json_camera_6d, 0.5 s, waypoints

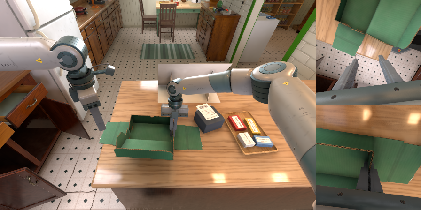R 77 152 759, -2 89 45, 100 5 -5, 2. L -218 60 538, 1 74 67, 49 58 -64, 60. Base. Camera 663, 0 -72 -70
{"right": {"position": [0.077, 0.152, 0.759], "rotation": [0.063, -0.443, 0.894, 0.998, 0.050, -0.046], "gripper": 0.002}, "left": {"position": [-0.218, 0.060, 0.538], "rotation": [0.869, -0.339, 0.360, 0.494, 0.583, -0.644], "gripper": 0.060}, "base": [0.000, 0.000, 0.000]}

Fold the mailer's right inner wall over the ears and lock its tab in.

{"right": {"position": [0.077, 0.162, 0.767], "rotation": [0.057, -0.442, 0.895, 0.998, 0.049, -0.039], "gripper": 0.000}, "left": {"position": [-0.274, 0.066, 0.622], "rotation": [0.604, -0.544, 0.582, 0.797, 0.412, -0.442], "gripper": 0.060}, "base": [0.000, 0.000, 0.000]}
